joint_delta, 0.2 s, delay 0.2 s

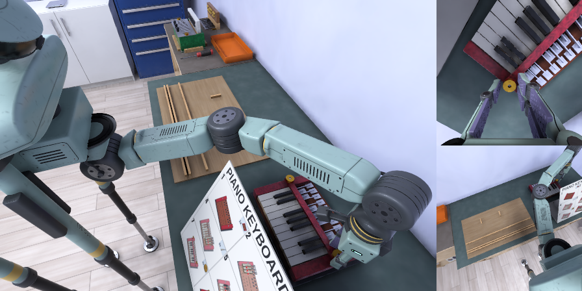R joints 10 102 83 57 83 102 161, 729 -406 75, 0 0 -100, 76 65 0, 32. Torso joints 589. Base. Camera 436 -501 641, 16 66 -73, 96 -28 -4

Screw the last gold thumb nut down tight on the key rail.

R498509516501485490014499 B500500500
